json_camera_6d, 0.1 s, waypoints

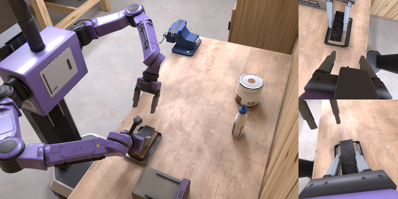R -26 154 1102, 38 2 92, 88 28 -37, 44. L -22 34 1172, -20 95 25, -89 -28 37, 75. Camera 949, -8 -69 -72
{"right": {"position": [-0.026, 0.154, 1.102], "rotation": [0.268, -0.959, -0.090, 0.883, 0.282, -0.374], "gripper": 0.044}, "left": {"position": [-0.022, 0.034, 1.172], "rotation": [-0.420, 0.145, -0.896, -0.885, -0.283, 0.369], "gripper": 0.075}}

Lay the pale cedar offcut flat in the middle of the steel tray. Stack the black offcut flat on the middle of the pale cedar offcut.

{"right": {"position": [-0.026, 0.159, 1.108], "rotation": [0.276, -0.957, -0.093, 0.878, 0.291, -0.381], "gripper": 0.034}, "left": {"position": [-0.024, 0.034, 1.172], "rotation": [-0.417, 0.146, -0.897, -0.887, -0.281, 0.366], "gripper": 0.075}}
